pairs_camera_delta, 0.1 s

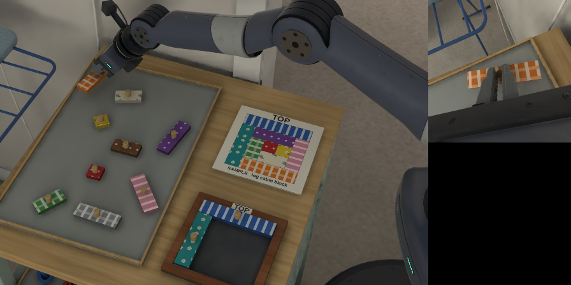R -252 -167 1427, -60 26 76, 45 -68 58, 10. Base. Camera 1060, 1 -64 -77

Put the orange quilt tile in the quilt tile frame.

position x=+21 y=+25 z=-26 rotation rx=+0.1 ry=-4.8 rz=-5.8 grip=-10
